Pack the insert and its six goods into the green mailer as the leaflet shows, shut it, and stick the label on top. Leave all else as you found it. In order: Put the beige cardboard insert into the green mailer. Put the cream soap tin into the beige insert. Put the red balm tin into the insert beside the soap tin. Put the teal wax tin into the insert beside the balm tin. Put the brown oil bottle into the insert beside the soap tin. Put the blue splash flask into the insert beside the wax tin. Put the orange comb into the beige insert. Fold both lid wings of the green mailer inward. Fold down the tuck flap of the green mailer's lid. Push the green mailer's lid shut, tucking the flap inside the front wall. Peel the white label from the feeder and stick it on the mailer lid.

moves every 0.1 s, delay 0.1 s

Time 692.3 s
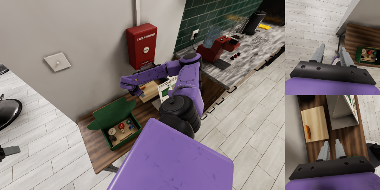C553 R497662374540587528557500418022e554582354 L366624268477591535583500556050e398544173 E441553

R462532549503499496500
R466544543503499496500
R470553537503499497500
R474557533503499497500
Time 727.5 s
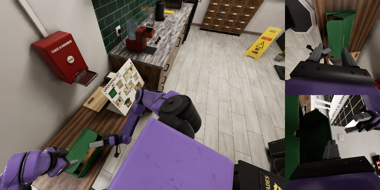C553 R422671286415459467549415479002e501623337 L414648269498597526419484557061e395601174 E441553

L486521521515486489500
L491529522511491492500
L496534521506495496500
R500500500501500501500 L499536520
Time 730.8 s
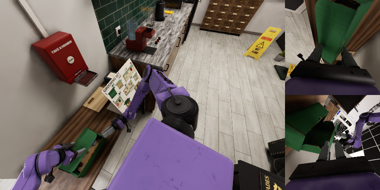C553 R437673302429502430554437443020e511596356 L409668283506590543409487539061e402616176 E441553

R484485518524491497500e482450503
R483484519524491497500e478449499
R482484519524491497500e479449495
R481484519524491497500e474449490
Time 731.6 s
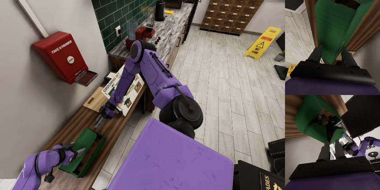C553 R427663313444544429563468430020e497565353 L409668283506590543409487539061e402616176 E441553

R479493511524491497500e474465475
R478495510524491497500e469468469
R475496508523491498500e467472466
R470498505523491500500e467479466
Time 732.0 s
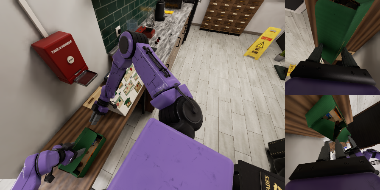C553 R420661317453563438570484430020e489554346 L409668283506590543409487539061e402616176 E441553

R463501502523491503500
R457506496523491504500
R452512491523491505500
R450518484523490505540
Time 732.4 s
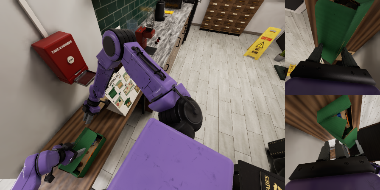C553 R410661318457576451577502436020e479549335 L409668283506590543409487539061e402616176 E441553

R448523479523490506540
R448526475523490506532
R448528474523491506500
R450530474522491506500
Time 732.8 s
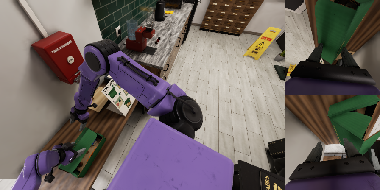C553 R394667312457584466583521448070e467553323 L409668283506590543409487539061e402616176 E441553

R454534476518493505500
R460538479513495504500e478547462
R467543483
R474544487
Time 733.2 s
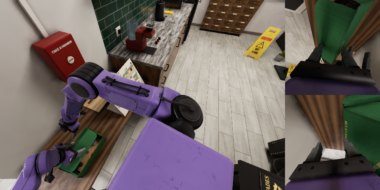C553 R380677305455587480585535461070e457565308 L409668284506590543409487539061e402616176 E441553

R478543490
R484536491501500501500
R490528491
R497519493
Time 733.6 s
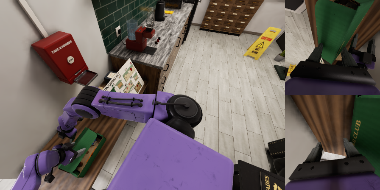C553 R372689301454587482585537463070e455582300 L409668283506590543409487539061e402616176 E441553

hold
hold
hold
hold
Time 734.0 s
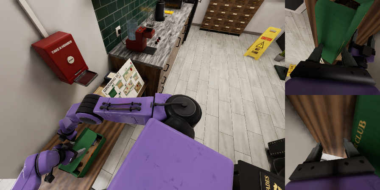C553 R371695299454587483585538463069e455588299 L409668283506590543409487539061e402616176 E441553

L499504501502500504495
L498507501504500509490
L498510501505500512500
L498512501506500514493
L499514501506500514500
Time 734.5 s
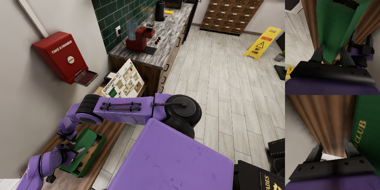C553 R371695300454587483585538463069e455588299 L409669284500589546410480539052e403617175 E441553

L500516500506500513495
L502518499505500512497
L504520498505500511500
L505521498504500511500
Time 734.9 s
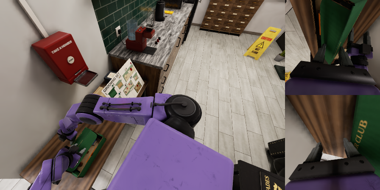C553 R371694300454587483585538463069e455588299 L409674284488585551414466537043e405619172 E441553

L505521498504500510500
L505521498503500509500
L505521498503500507504
L506522497502500505500
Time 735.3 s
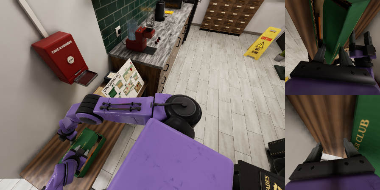C553 R371695300454587483585538463069e455588299 L411679283479581555418455535044e408623171 E441553

L507521497502500503512
L507517497499500499500
L509511497498500495514
L510508496495500490500
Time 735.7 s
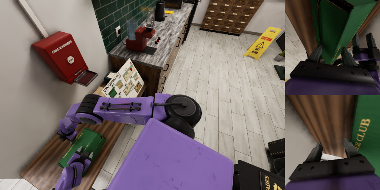C553 R371695300454587483585538463069e455588299 L413685282476579557420451534061e411626170 E441553

R501501501 L511505496495500489500
R504493503 L511509496496500491500
R508483505 L509513497
R512473507 L506518498
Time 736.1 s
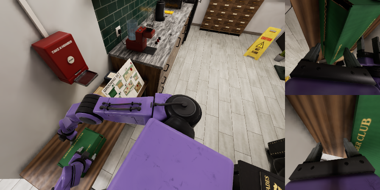C553 R371694299454587483585537463069e455587299 L416688280483583553416460536075e411626170 E441553

R514468508 L505520498
R515467508e504457517 L504521498
R514469507e506461516 L503520499
R510477505 L502515499
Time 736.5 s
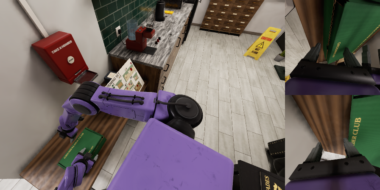C553 R375687302454587483585538463070e455574303 L417692280485584553415462536075e412627171 E441553

hold
hold
hold
hold
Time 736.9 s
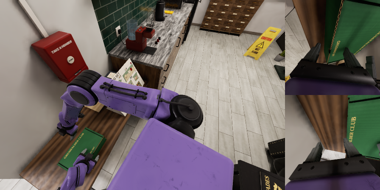C553 R378680303454587483585538463070e456567306 L418696280485584553415462536076e413628171 E441553

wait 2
R518502497502496502500 L501488500
R537505493505492504500 L500474500
R557505488508487507500 L500460500
R565502483510484510500 L499454498
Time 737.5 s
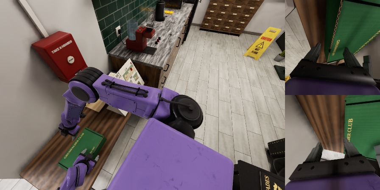C553 R382681303453587483585539466070e458566311 L418694280485584552415462536075e413628171 E441553

R566498479511482511500 L493455489501502502500
R562493476512481511500e553524568 L485457477503504505500
R558489473514482507500 L474462463505506509500
R554485469515484502500 L468465452506507511500
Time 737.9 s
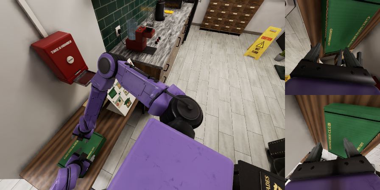C553 R402681297447583484585551487070e472569336 L416680276484583553416460538075e408622165 E441553

R547479464517485496500 L465468447507508512500
R539474462519487491500 L464469445507508512500
R529468465520488489500 L464469444507508513500
R521463472521488488500 L463468444508508513500
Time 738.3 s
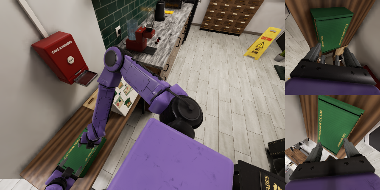C553 R417675286449586489585551511070e475564337 L406670262479577560425448541075e408610147 E441553

R514460486521489488500 L464468443508508513500
R509459500520489488500 L465468444508508513500
R505463512519487491500 L468468443508509514500
R501469518516484493500 L471467443508509514500
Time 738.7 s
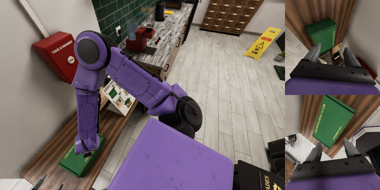C553 R423663280461592504588536532070e469541316 L395660244474568568437435542075e415591129 E441553

R499474522515481495500e517470478 L475467441508510515500
R497476525514479496500 L479466440508509515500
R497476528514478496500 L485467438509508516500
R496475531513478496500 L491466436510505517500
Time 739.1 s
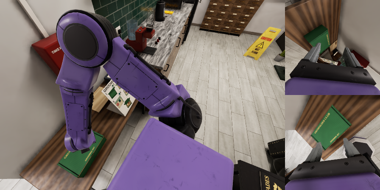C553 R423653286465593513581523553070e474529305 L386649226472558576452422541075e428571118 E441553

R496475535513478496500 L498467435512500518500
R496475539513478497500 L505467435513496519500e575484484
R495475542514478497500 L513469437514492519500
R495476542513479497500 L521470440513491519500
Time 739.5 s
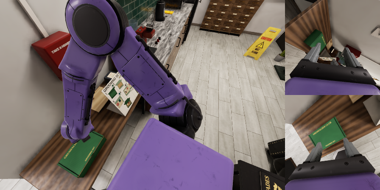C553 R422645296465592517566511574070e480524308 L385638205464543583469411533075e448561112 E441553

R497483531509485498500 L526474445513490518500
R498490518 L528478452511492516500
R500497506502497499500 L522486468508494512500
R499499501 L513493482
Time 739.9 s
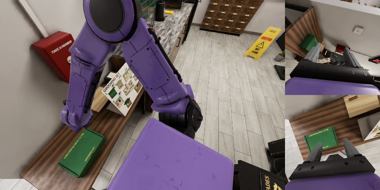C553 R421639307464591521552501586070e486521313 L392629187449524583485403519075e472558111 E441553

hold
hold
hold
hold
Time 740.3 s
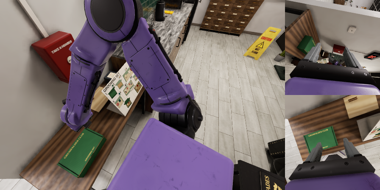C553 R421639307464591521551500586070e486521313 L395628183446517582491401515075e478558113 E441553

R501501500e500502502 L501502500
R501507500e500507502 L500507500e499506500
R500515500e500515502 L500515500e499514500
R500524500e499523500 L499524500e498523499
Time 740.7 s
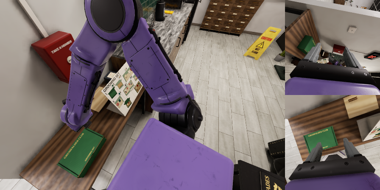C553 R421639307464591521551500586070e486521313 L395628183446517582491401515075e478558113 E441553

R500532500e496529498 L500532500e497530499
R500534500e496531498 L500534500e497532498
R500532500e498530499 L500532500e498531499
R500529500e500529500 L500529500e500529500
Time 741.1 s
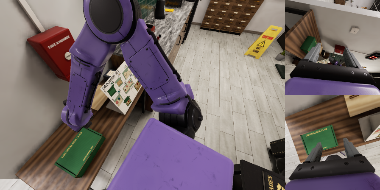C553 R421641307464591521551500586070e485522313 L395629183446517582491401514075e477559112 E441553

R500529501e500529500 L500529500e500529500
R500528501e501528500 L500528500e500529500
R500528501e500528500 L500528500e500529500
R500527500e501527500 L500527500e500527500
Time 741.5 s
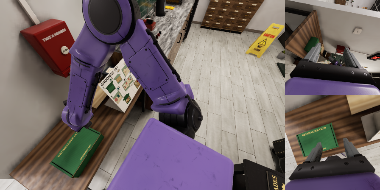C553 R421641307464591521551500586070e485522313 L395630183446517582491401515075e477559112 E441553

R500527500e501527500 L500527500e500527500
R500525500e502527501 L500525500e501526501
R500520500e505524502 L500520501e503523502
R500513500e505516502 L500513500e503515502
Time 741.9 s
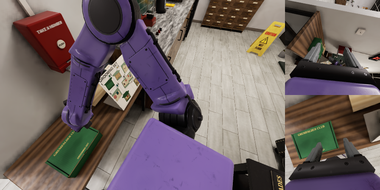C553 R421641307464591521551500586070e485522313 L395629183446517582491401514075e477559112 E441553

Re503509501 Le502507501
L501502500
hold
hold
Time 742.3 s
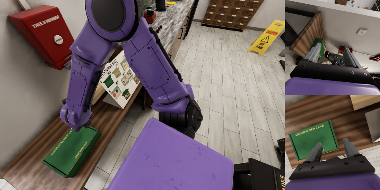C553 R421639307464591521551500586070e486521314 L395628183446517582491402515075e477558113 E441553

hold
B500500498
B500500490
B500500477
R501500501 L500500501 B500500463
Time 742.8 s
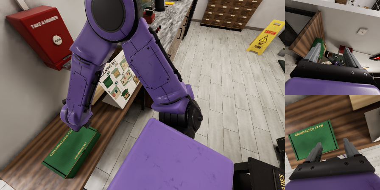C553 R421639307464591521551500586070e486521314 L395628183446517582491401515075e478558113 E441553

B500500451
B500500440
R501500501 L500500501500501500500 B500500431
L500500501 B500500425
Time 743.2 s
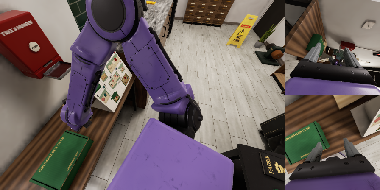C553 R421639307464591521551500586070e486521314 L395628183446517582491401515075e478558113 E441553

B500500420
L500500501 B500500417
B500500416
B500500418
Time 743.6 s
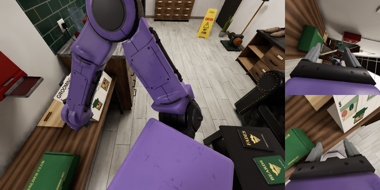C553 R421639307464591521551500586070e484521313 L395628183447517583491401515075e480558112 E441553

B500500421
B500500427
B500500436
B500500446
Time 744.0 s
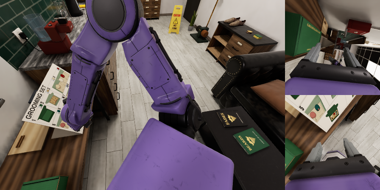C553 R421639307464591521551500586070e485521313 L395628183447517583491402515075e480558112 E441553

L500500499 B500500458
B499500470
R500500499 B499500484
B503500492
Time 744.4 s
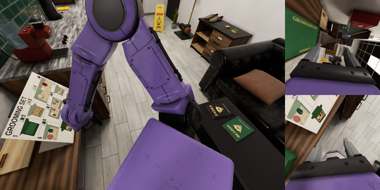C553 R421639307464591521551500586070e486521313 L395628183446517583491402515075e478558112 E441553

R499500498 L501500498500499500500 B513500493
B526500486
R496502502500500500500 B540499478
L496501504 B552498470
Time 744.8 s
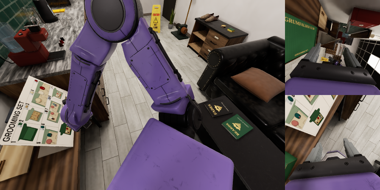C552 R420639308464591522551500586070e485521315 L394628183446517582491401514075e476558114 E441553

R498502503 B560498465
R500501502 B565498464
B567498463
B567498462
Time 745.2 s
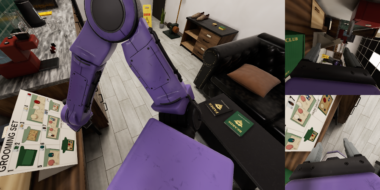C553 R421639307464591522551500586070e488521311 L395628183446517582491401515075e482558110 E441553

B562498464
B553498469
B541499475
B528499484
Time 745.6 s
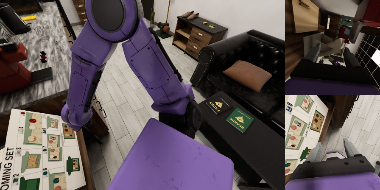C553 R421640307464591521551500586070e489521311 L395628183446518582490402515075e481558110 E441553

R502498497 L504498497 B515500493
L503499497
hold
hold
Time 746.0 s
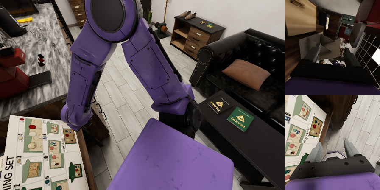C553 R421639307464591521551500586070e486521313 L395628183446517582491402515075e478558112 E441553

hold
hold
B500500500 E504500
E519501
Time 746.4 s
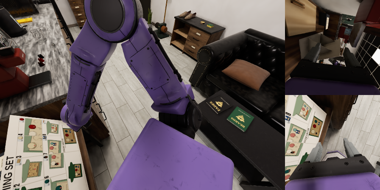C553 R421639307464591522551500586070e486521313 L395628183446517582491402515075e478558112 E441553

E545502
E577503
E609504
E636504
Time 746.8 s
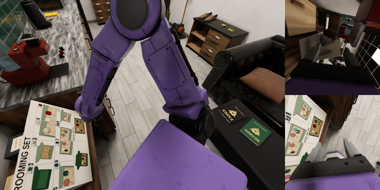C553 R436639320468591528566500575070e501521314 L388628203462517591494402516075e456558119 E452553

E657505
E669506
E674506
E669506
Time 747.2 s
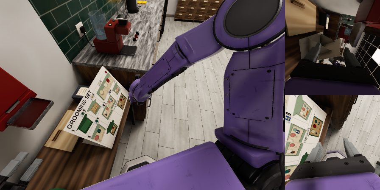C554 R500639341491591541598500522070e549521297 L392627274522517596504402517075e398557166 E488554

E656505
E635505
E607504
E573503
